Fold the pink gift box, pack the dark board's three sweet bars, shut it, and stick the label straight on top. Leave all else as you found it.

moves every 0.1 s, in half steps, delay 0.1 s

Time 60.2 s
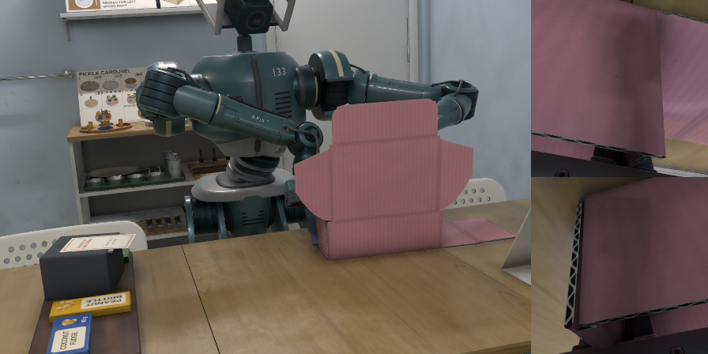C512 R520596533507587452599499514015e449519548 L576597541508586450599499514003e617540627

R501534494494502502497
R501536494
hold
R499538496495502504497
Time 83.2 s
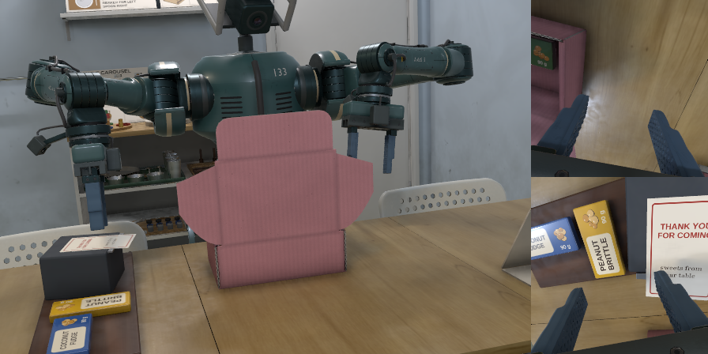C512 R427566484505598480480520596067e389510561 L547563538488597477597516517060e606516603

hold
hold
hold
R503500500
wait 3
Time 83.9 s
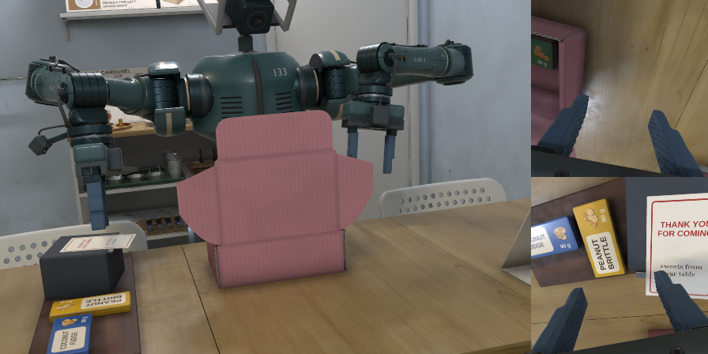C512 R428566485505598480480521596067e389510561 L547563538488597477597516517060e606516603

R496500501
R492500503500502500500 B500500503
R485500506 B500500506
R479500508500504500500 B500500509
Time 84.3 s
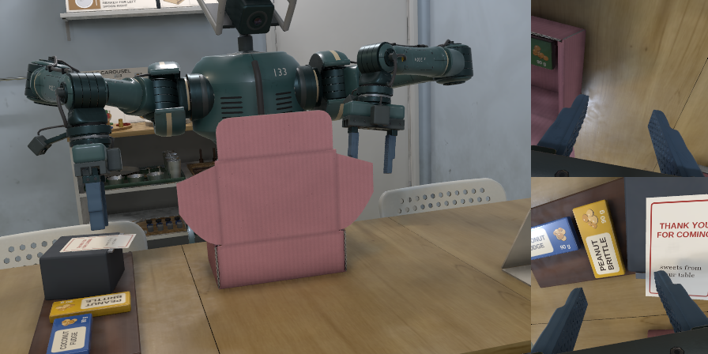C512 R428567485505598480481521596067e389510561 L547563538488597477597516517060e606516604

R473500510500506500500 B500500511
R467500512500506500500 B500500514
R461500514500506500500 B501500517
R457500516500508500500 B501500519
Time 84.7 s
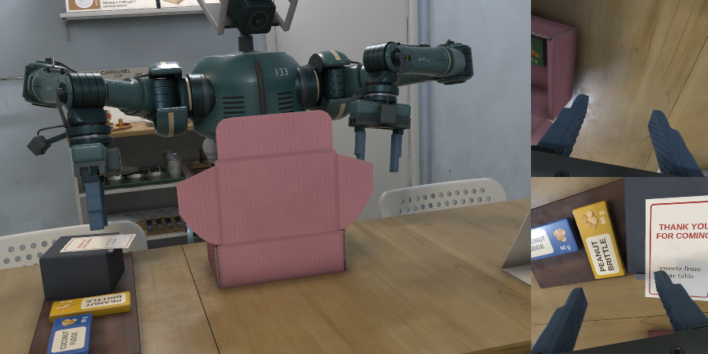C512 R427567485505598480481521596067e388511561 L552563541489597477596516521060e607516608

R454500519500508500500 B500500520
R451500521500508500500 B500500521
R448498521500508500500 B500500522
R449500518501510502500e470502527 B501500522
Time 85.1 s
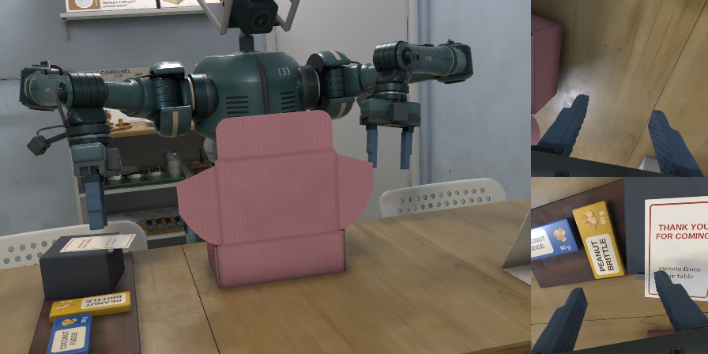C512 R427566485505598479481521596067e386513560 L558563545491597476595516527060e610516615

R450500519501510502500e470500530 B501500522
R448500521500510500500 B500500523
R448500521500508500500 B500500522
R453500520500508500500 B500500520
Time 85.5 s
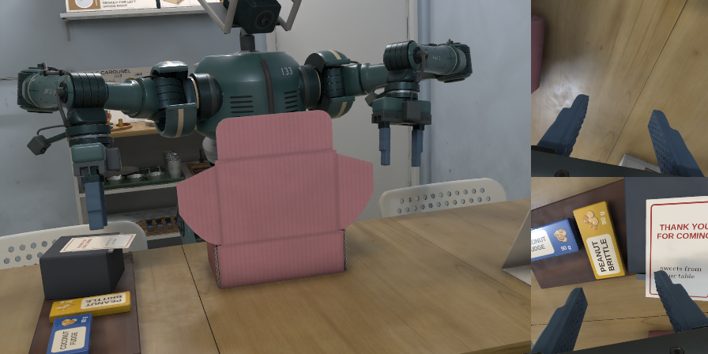C512 R427566485505598480481521596067e385514559 L565563550492597476593516533060e612516623

R457502516500508500500 B501500519
R461500514500506500500 B500500517
R465498513500506500500 B500500515
R471500511500506500500 B500500513
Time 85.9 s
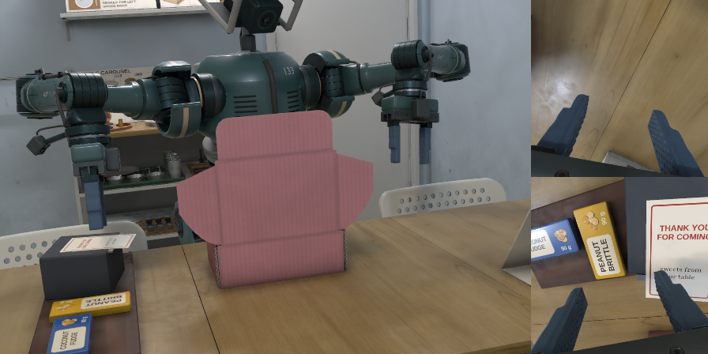C512 R427567485505598479481521596067e384517559 L570563554493597475591516538060e613516631

R479500508 B501500510
R485500506501502502500 B500500507
R492500503 B500500504
hold
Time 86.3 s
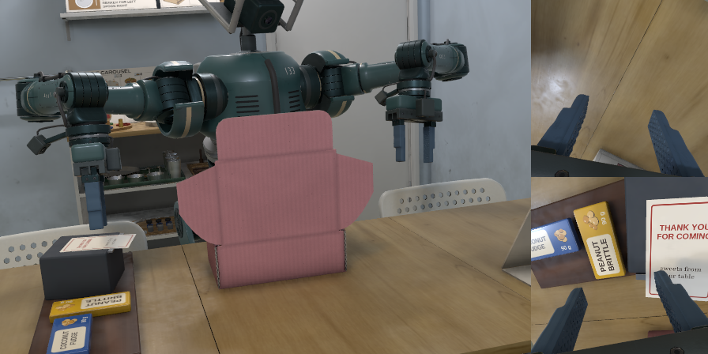C512 R427566485504598480481521596067e384518558 L573563556494597475590516541060e614516635

hold
hold
hold
R498500477500510497506
R495502456500520493500
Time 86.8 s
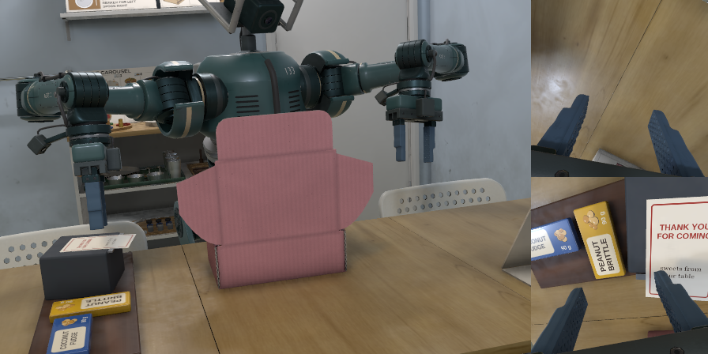C512 R427566485504598480480521596067e384518558 L573563557494597475590516541060e614516635

R496502458498526491500
R498502470498532491500
R497502472500536490500
R498500474499536488500
